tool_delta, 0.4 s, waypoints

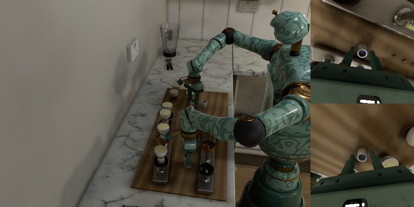R 198 862 1493, 0 100 0, -57 0 82, 45. L 125 861 1004, 0 100 0, 0 0 100, 45. Base. Camera 1821, -1 51 86, 100 1 0

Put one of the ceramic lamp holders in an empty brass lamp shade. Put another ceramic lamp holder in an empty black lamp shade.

R500500502500500501500 L500500502500500500500 B500500500
